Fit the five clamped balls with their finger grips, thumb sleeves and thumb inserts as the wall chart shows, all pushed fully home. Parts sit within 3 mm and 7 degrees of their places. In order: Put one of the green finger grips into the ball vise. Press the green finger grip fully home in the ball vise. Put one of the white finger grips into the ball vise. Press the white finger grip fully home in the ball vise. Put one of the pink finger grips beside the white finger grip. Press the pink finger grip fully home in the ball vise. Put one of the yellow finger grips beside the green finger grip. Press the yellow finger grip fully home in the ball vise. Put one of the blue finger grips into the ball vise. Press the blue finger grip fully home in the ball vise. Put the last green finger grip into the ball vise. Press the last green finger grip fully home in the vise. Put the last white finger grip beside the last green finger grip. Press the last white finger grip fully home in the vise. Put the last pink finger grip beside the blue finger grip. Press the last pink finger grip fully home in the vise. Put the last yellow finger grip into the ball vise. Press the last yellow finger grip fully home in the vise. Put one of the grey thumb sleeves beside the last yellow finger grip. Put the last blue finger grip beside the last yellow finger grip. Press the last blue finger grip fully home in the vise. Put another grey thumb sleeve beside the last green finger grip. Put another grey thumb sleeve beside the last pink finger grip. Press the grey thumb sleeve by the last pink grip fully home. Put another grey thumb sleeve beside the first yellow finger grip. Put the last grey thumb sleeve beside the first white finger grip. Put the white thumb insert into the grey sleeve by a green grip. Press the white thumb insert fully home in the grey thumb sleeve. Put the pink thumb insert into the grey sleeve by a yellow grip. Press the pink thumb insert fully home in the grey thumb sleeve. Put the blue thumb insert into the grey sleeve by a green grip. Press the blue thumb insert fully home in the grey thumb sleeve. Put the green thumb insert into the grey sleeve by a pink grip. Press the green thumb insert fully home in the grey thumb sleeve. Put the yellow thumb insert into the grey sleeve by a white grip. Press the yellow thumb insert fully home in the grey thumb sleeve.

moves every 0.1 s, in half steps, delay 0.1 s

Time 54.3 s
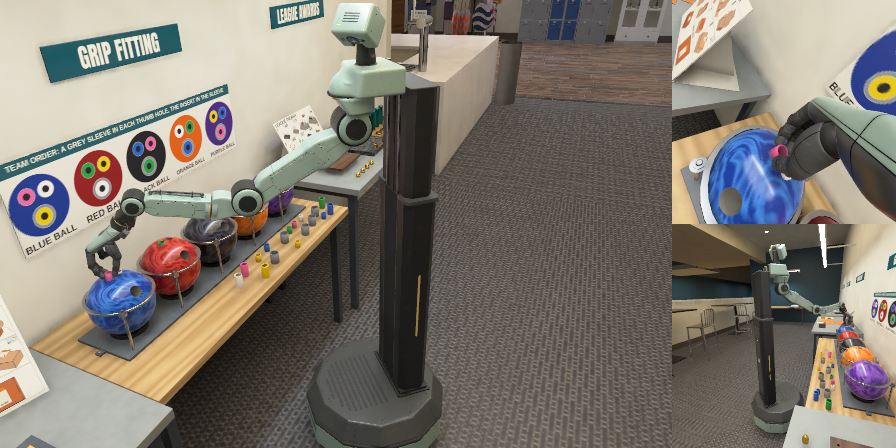C529 R305718579501600501400501493016t520538649i531574649m508572649r487552568e418666605

Rt500499500m500501500
Ri500501500m500501500
R500502500t500498500i500503500m500502500
Rt500496500i500504500m500503500
R501496498i500502500
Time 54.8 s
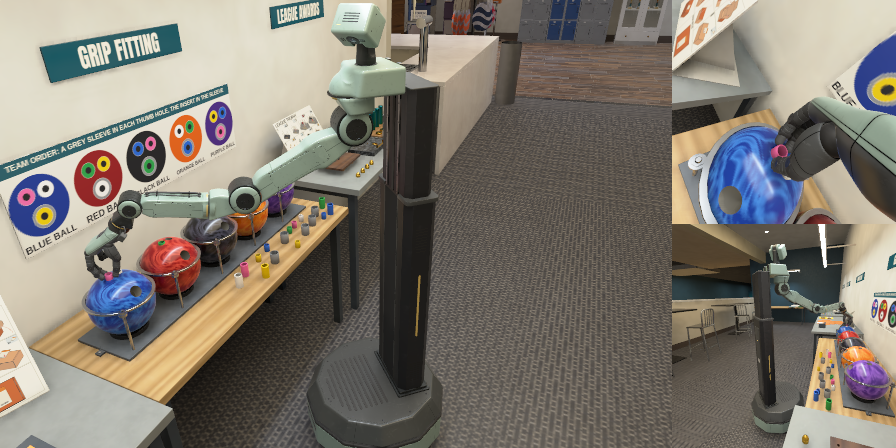C529 R305718579501600503400501493021t520536649i531577649m508575650r487552568e417665604

R498492499t500496500
R487492499i500499500m500501500r500499503
R477498498t500501500m500501500r500499506
R483504499r500499506
R494508499r500499506
